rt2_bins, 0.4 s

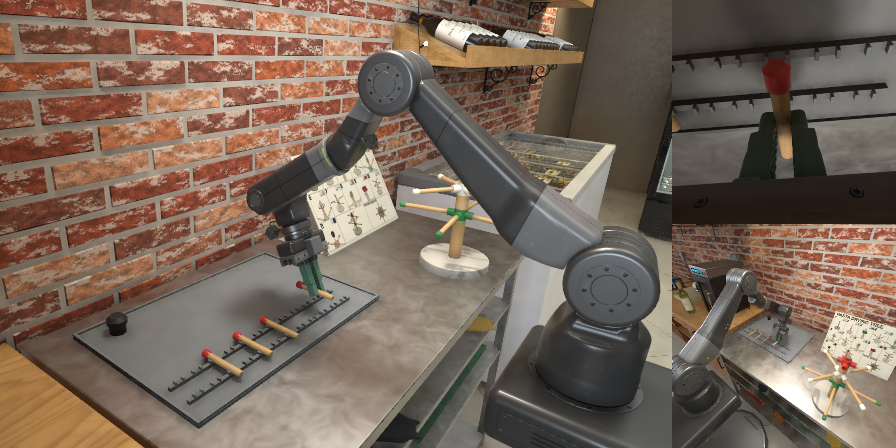R 597 4 66, -42 0 -91, 0 -100 0, 11. Base. Camera 18 759 577, 54 -76 -35, -81 -59 5

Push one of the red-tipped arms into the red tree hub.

0 124 121 135 125 127 114 255 128 128 128
